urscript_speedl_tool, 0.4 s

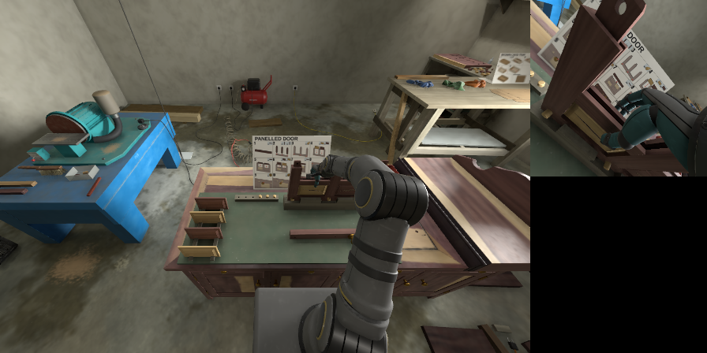R 222 603 575, 0 100 -1, 0 1 100, 40, tips 13 13 105, 20 66 105, 5 65 105. Base. Head 0 45. Camera 806, 0 71 71, 100 0 0

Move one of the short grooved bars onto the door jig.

speedl(in_tool([0.000, 0.000, 0.000, 0.00, 0.00, 0.00]), a=5)
rq_move(157)
set_thumb([0.002, 0.026, 0.000])
set_index([-0.005, -0.010, 0.000])
set_middle([-0.004, -0.010, 0.003])
set_base([0.000, 0.000, 0.000])
set_head([0.00, 0.00])
